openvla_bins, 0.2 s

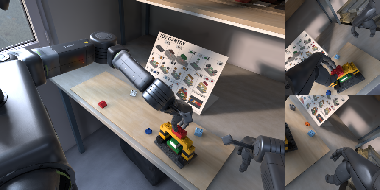R 346 227 698, 0 78 63, 38 -58 72, 54, tips 14 12 124, 23 80 125, 6 81 125, -10 40 66, -22 39 59. L 135 115 732, 0 77 64, -79 39 -47, 16, tips 15 -30 124, 23 -61 126, 6 -62 126, -10 -40 66, -21 -39 60. Base. Camera 705, 0 -78 -63

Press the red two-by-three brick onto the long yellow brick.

128 128 128 128 128 128 142 128 128 128 128 128 128 128 128 128 128 128 128 128 128 128 127 129 128 128 128 128 23 128 126 128 128 130 128 128 130 128 128 128 128 128 128 128 128 128 128
